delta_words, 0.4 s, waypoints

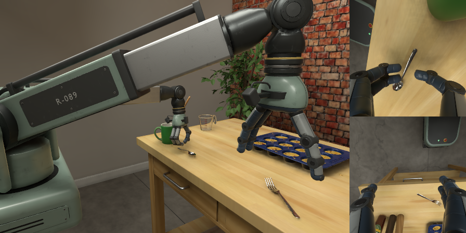R 182 177 419, 0 100 0, -53 0 85, 126, tips 0 -75 146, 12 74 147, -12 74 147. L 28 390 1080, 9 99 -10, 61 3 79, 24, tips 0 21 130, 12 -20 131, -12 -20 131. Camera 421, -1 23 97, 100 2 0

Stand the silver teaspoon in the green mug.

R right 0 L right 7 down 26 near 17 tipaway 0 open 1t500500500i500500500m500500501
